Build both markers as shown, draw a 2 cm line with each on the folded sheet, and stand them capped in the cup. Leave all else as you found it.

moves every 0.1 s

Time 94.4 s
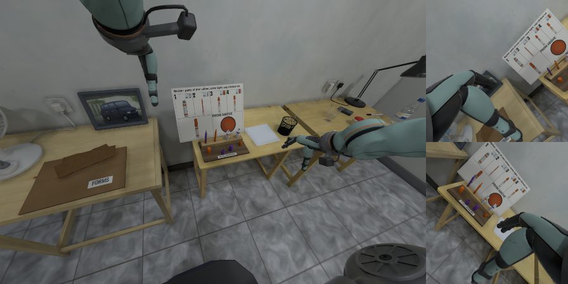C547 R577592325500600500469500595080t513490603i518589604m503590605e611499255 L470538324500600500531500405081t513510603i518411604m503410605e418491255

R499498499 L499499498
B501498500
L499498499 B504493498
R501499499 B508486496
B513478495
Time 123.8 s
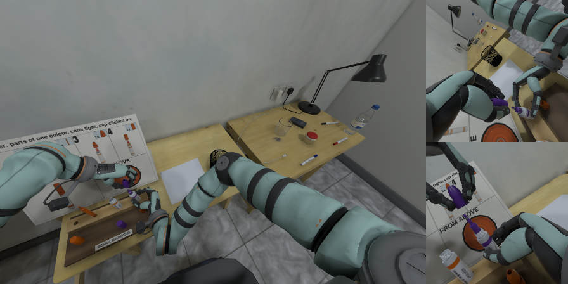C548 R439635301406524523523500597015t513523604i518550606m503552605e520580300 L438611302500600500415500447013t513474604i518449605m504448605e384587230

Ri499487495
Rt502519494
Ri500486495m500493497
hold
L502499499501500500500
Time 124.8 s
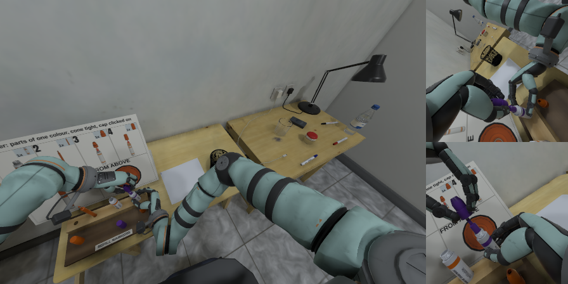C548 R439635301406524523523500597014t513524604i519550606m503552605e520580300 L438616300500600509415504448013t513474604i518449605m504448605e385592224

L501516501
L502512500
L501508499
L501506499
L501506500t500492498i500502500
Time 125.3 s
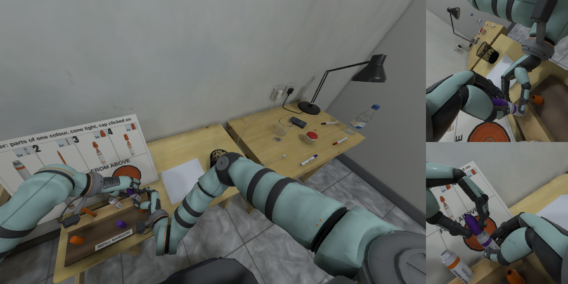C548 R439635301406524523523500597014t513524604i519550606m503552605e520580300 L438623300500600509415505448013t513474604i518450604m504448605e387595222

L501502500t500493498
hold
Lt500492497
Lt500491497i500503499m500505498
L501499500500502500500t500490497i499504499
L501499500499513501500e502498510
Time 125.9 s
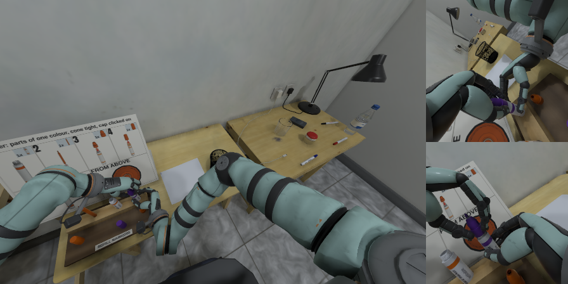C548 R439635301406524523523500597014t513524604i519550606m503552605e520580300 L438624300500600509414505449013t513474604i518450605m504448605e387596222

L500499499498527502500
L500499499498538503500
L500499500498545503500
L500499500497547502500e510485541
L499498500497548502500
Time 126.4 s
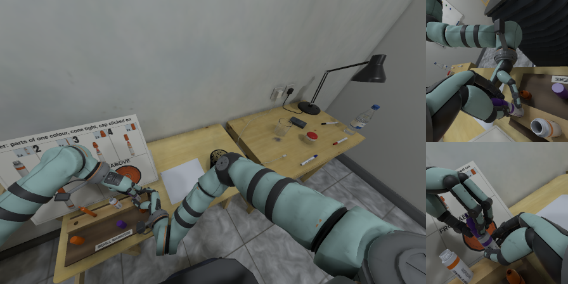C548 R439635301406524523523500597014t513524604i519550606m503552605e520580300 L438625300501600506402500517012t513474604i517450605m504448605e389589237

L500498500499549503500
L500498500500548503500
L500498501500548502500
L501498501500549502500
L501498501501549503500e515471531
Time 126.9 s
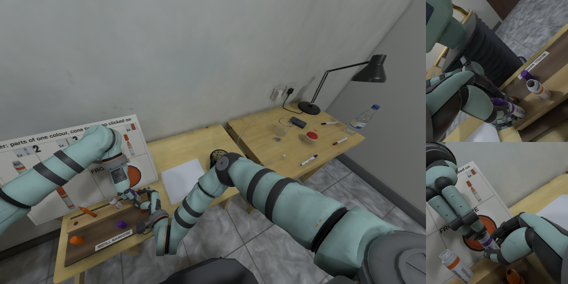C548 R439635301406524523523500597014t513524604i519550606m503551605e520580300 L437624300502600504447498585012t514474604i517450605m504448605e397578256

L501498501501547503500e512464528
L500498500500541503500e512469523
L500498500500533502500t499493498i500503499m500503499e510477516
L500498500500518501500t500498500i500501500m500501500
L500499499500504500500t500501500i500499500m500499500
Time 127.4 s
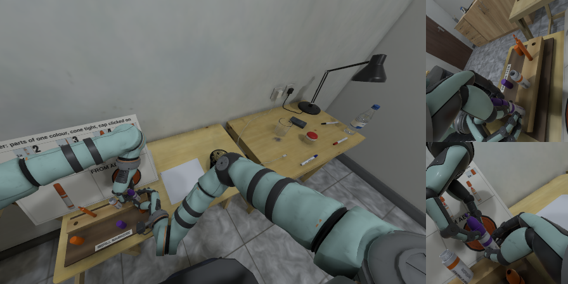C548 R439635301406524523523500597014t513524604i519550606m503552605e519580300 L437624301501600504520496598013t514474604i517449605m503448605e401564266

L501499499500492500500t500501500i500499500m500499500
L501499499500481500500t500502500i500498500m500498500
L501499498500466499500t500502500i500497500m500497500
L501498498500454498500t500504500i500496500m500496500
Rt503519494i498485494m501494498 L501498498500450498500t500503500
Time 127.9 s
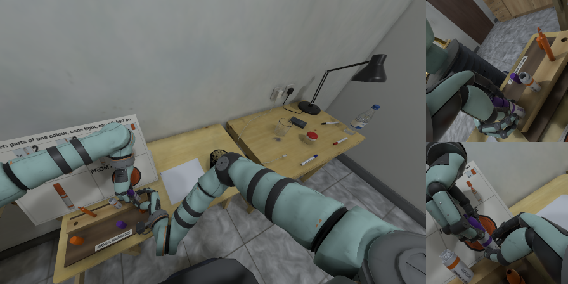C548 R439635301406524523523500597014t513524604i519550606m503552605e519580300 L437624300501600504481496598019t514477604i517447605m503445605e396566262

L501499498500449498500i500497500
L501499498499448497500i500497500
L501498499500448497500t499500500i500498500
L502498499500448498500
L502499499500448498500t499500500e478499465
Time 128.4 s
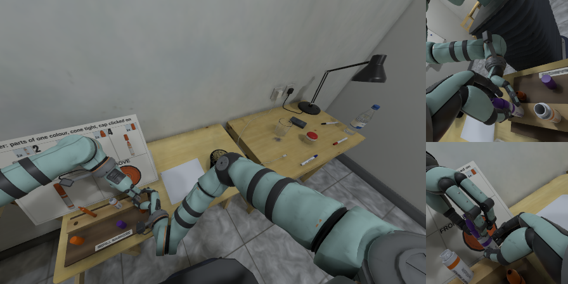C548 R439635301406524523523500597014t513524604i518550606m504552605e520580300 L438624300500600504408499538024t513479604i517442605m503442605e383569245

L502499500500448497500m500499500
L501498500500448497500
L501498500500448498500
L501498500500448498500
L502498499501449498500
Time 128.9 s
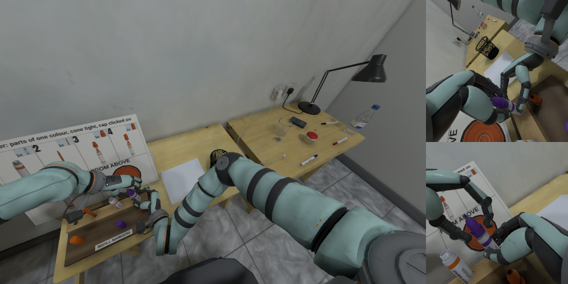C548 R439635301406524523523500597014t513524604i518550606m504552605e520580300 L438625301500600502424501435025t513479604i517442605m503442605e375565230

L503498499501449498500
L502498500501448498500
L500498501501448498500
L500497501501447499500
L501497500501448499500t500498500i500503500m500503500
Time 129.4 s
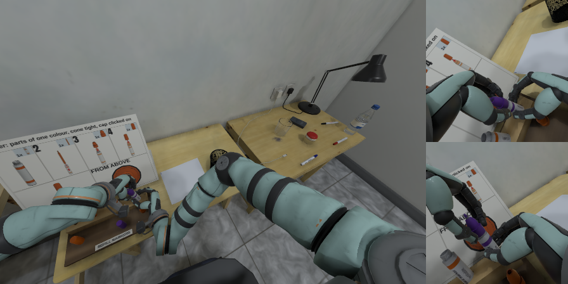C548 R439635301406524523523500597014t513524604i518550606m504552605e520580300 L438624301502600502513502401025t513479604i517442605m503442605e380579231

L501498499501456500500t500495500i500505500m500505500
L501498499500467501500m500505500
L501497500500481501500t500496500i500505500m500505500
Lt500496500i500501500m500505500
Lt500501500m500505500
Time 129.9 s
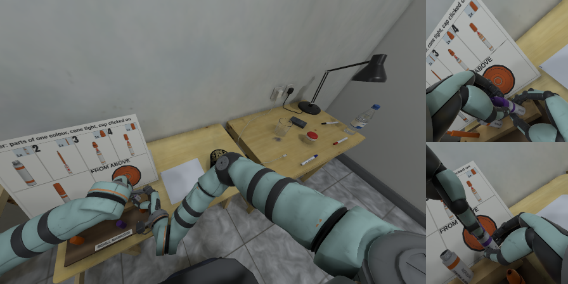C548 R439635301406524523523500597014t513524604i518550606m504552605e520580300 L438624301502600504560502420016t512475605i518447606m503448606e390590238

hold
L502498499500502501500t501495499i500505499m500501499
L502498499500513501500t501489497i500507498m500501498
L501498499501527501500t501491498i500505499m500500499
L501498499501541502500m500502499
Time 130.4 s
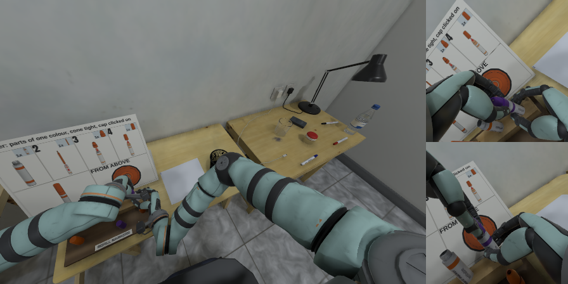C548 R439635301406524523523500597014t513524604i518550606m504551605e519580300 L438624301501600503548503412014t513475604i518448605m503449605e386586235

L501498500501552502500t500492498i499506498
L501498500501557502500t500491498i499507498m500503499
L501498499500557501500t501490497
L501498499500554501500t501489497i500507498m501503499
L500498500501551500500
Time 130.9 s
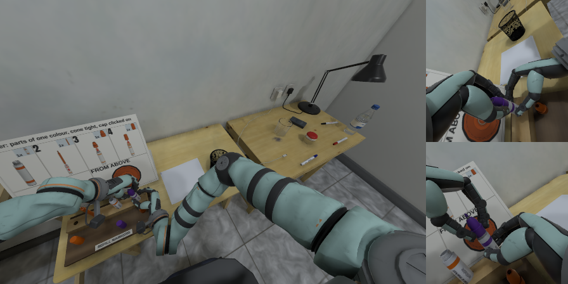C548 R439635301406524523523500597014t513524604i517550606m504552605e520580300 L438624300499600503444502417013t512474604i517448605m503449605e375567228

L500498501501551501500
L500497501501552501500
L502497500500554501500
L502498499500556501500
L502498499500557501500
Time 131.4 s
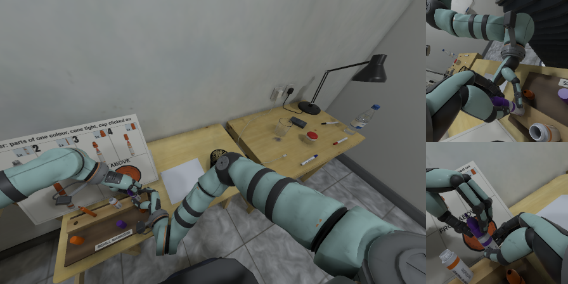C548 R440635301406524523524500597014t513524604i517550606m504551605e520580300 L438624301501600505400501504013t513474604i518448605m504449605e380565240

L503497499500557502500
L503498499500557502500
L502498499500557503500
L501497499500557503500
L501498499500557503500
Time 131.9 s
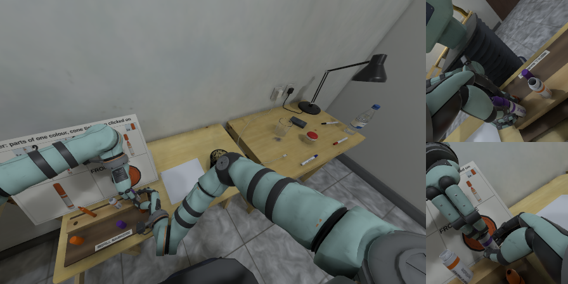C548 R440635301406524523523500597014t513524604i517550606m504551605e520580300 L438624300502600504457498590013t513474604i518448605m504449605e394565260

L501498499501551503500
L501497499501541502500
L501498499500526502500t500495499i500503499m500502499
L501498499t500501500i500499500m500499500
L501498499500496500500
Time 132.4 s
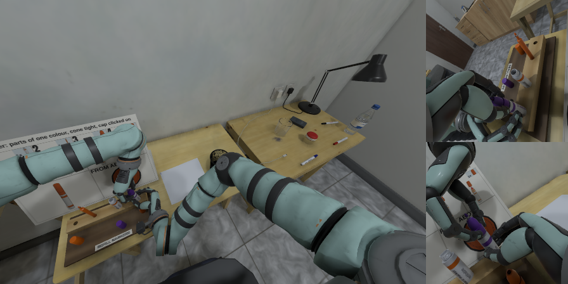C548 R439635301406524523523500597014t513524604i517550606m504551605e520580300 L438624300501600503518497598015t513475605i518447606m504449605e401563266

L501498499500486500500t500502500i500498500m500498500
L501498499500473499500t500502500i500498500m500498500
L501498499500459498500t500503500i500497500m500496500
L501499499499451498500t500504500i500496500m500495500
L500499499499449498500t500503500
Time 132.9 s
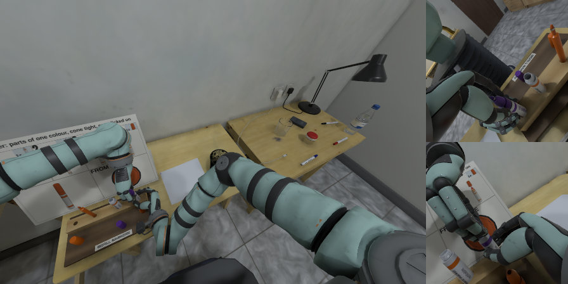C548 R439635301406524523523500597014t513524604i517550606m504551605e520580300 L438624300501600504468497595021t513478605i518444606m504445605e395565261

L500498500500449498500t500501500
L501498500500448498500e475504468
L501499499500448497500
L500499499500449497500
L500498499500449497500
